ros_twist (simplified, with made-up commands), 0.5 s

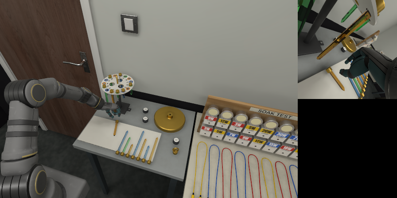R 544 -41 84, 2 -16 -99, 42 -90 15, 11, tips 13 23 104, 13 57 105, 5 36 62. Base. Camera -36 -402 847, 69 21 -69, 30 -95 1

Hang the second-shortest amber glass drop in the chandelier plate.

twist: {linear: {x: 0.003, y: 0.001, z: -0.016}, angular: {x: 0.20, y: 0.02, z: -0.21}}
gripper: {position: 0.011}
thumb: {thumb_x: 0.000, thumb_y: 0.000, thumb_z: 0.000}
index: {index_x: 0.000, index_y: 0.000, index_z: 0.000}
middle: {middle_x: 0.000, middle_y: 0.000, middle_z: 0.000}
cmd_vel: {linear: {x: 0.000, y: 0.000}, angular: {z: 0.000}}
